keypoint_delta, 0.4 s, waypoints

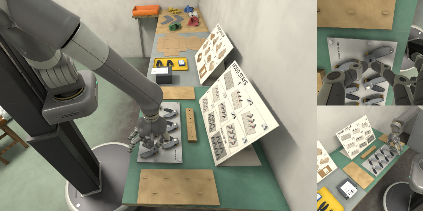R -56 615 412, -2 100 0, -100 -2 5, 6, tips 0 -17 176, 30 101 173, 0 13 178, -30 111 168. Base. Camera 1485, -4 68 73, 100 6 0

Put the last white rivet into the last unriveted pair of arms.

R490509513509496475521499475t500504498i500501500m500494497r500500500 B500500500
